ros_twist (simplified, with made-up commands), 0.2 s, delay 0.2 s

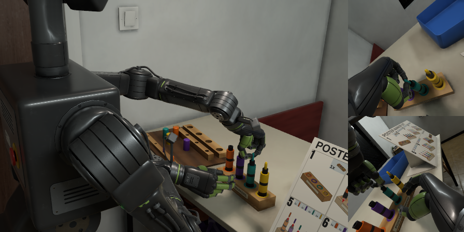R 505 35 844, 96 8 -28, 8 -100 0, 33, tips 15 23 124, 24 70 125, 6 71 125, -10 40 66, -22 39 59. L 594 21 887, 8 0 -100, -100 -5 -8, 0, tips 18 -36 106, 19 -54 108, 7 -45 65, -10 -42 58, -22 -41 53. Base. Camera -148 -699 1405, 50 79 -36, 85 -53 2

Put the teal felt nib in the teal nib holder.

right_twist: {linear: {x: 0.000, y: 0.000, z: 0.000}, angular: {x: 0.00, y: 0.00, z: 0.00}}
right_gripper: {position: 0.033}
right_thumb: {thumb_x: 0.000, thumb_y: 0.000, thumb_z: 0.000}
right_index: {index_x: 0.000, index_y: 0.000, index_z: 0.000}
right_middle: {middle_x: 0.000, middle_y: 0.000, middle_z: 0.000}
right_ring: {ring_x: 0.000, ring_y: 0.000, ring_z: 0.000}
right_little: {little_x: 0.000, little_y: 0.000, little_z: 0.000}
left_twist: {linear: {x: -0.003, y: -0.002, z: 0.002}, angular: {x: 0.02, y: -0.03, z: 0.00}}
left_gripper: {position: 0.000}
left_thumb: {thumb_x: -0.001, thumb_y: 0.019, thumb_z: 0.004}
left_index: {index_x: -0.004, index_y: -0.022, index_z: 0.007}
left_middle: {middle_x: 0.000, middle_y: 0.000, middle_z: 0.000}
left_ring: {ring_x: 0.000, ring_y: 0.000, ring_z: 0.000}
left_little: {little_x: 0.000, little_y: 0.000, little_z: 0.000}
cmd_vel: {linear: {x: 0.000, y: 0.000}, angular: {z: 0.00}}
